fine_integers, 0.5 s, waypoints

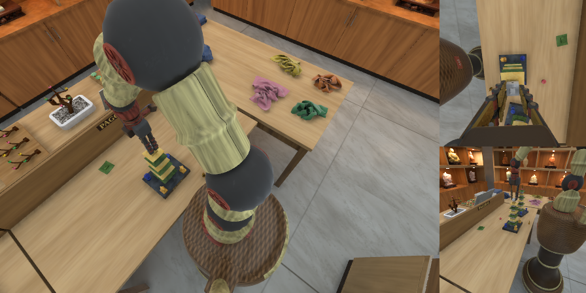R 443 -119 1115, -1 0 -100, 98 -20 -1, 29. Base. Camera 5 130 1832, 21 -45 -87, -90 -43 0
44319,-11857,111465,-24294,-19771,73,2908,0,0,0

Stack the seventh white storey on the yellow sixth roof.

44378,-11919,111056,-24291,-19767,71,2000,8,13,1
